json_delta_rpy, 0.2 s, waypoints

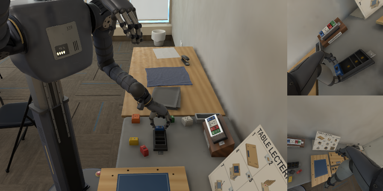R 370 47 1311, 0 0 -100, 100 0 0, 96, tips 15 -12 123, 21 106 124, 4 106 125, -13 107 122, -28 104 102. L 339 293 796, 0 1 -100, -80 -60 0, 43, tips 15 -19 124, 24 -76 126, 6 -76 126, -10 -41 62, -22 -40 55. Base. Camera 869 -493 1517, -54 68 -50, 79 61 -2

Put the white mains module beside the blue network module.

{"right": {"position": {"x": -0.1, "y": -0.2, "z": 0.0}}, "left": {"position": {"x": -0.2, "y": 0.0, "z": -0.3}, "grip": 0.48, "thumb": {"thumb_x": 0.0, "thumb_y": 2.4, "thumb_z": 0.0}, "index": {"index_x": 0.0, "index_y": -0.6, "index_z": 0.0}, "middle": {"middle_x": 0.0, "middle_y": -0.3, "middle_z": 0.0}, "ring": {"ring_x": 0.0, "ring_y": 0.0, "ring_z": 3.1}, "little": {"little_x": 0.6, "little_y": 0.1, "little_z": 3.1}}, "base": {"forward": -0.2, "left": 0.0, "turn_left": 0.0}}
